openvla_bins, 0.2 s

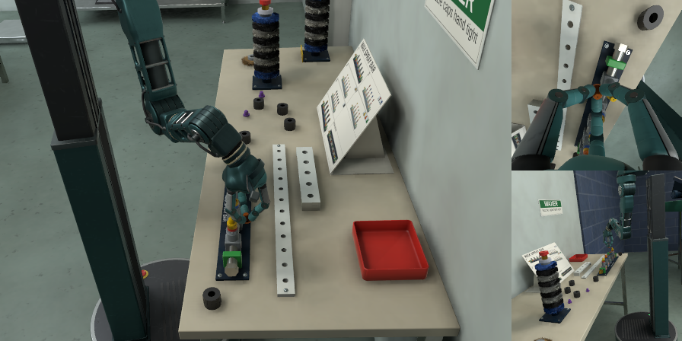R -21 103 1160, 4 82 57, -97 -12 23, 10, tips 0 -12 152, 12 7 152, -12 7 152. Base. Camera 895, -3 -81 -58

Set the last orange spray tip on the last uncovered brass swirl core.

116 98 148 128 128 127 0 128 128 128 128 128 128 128 128 128 128 128 128
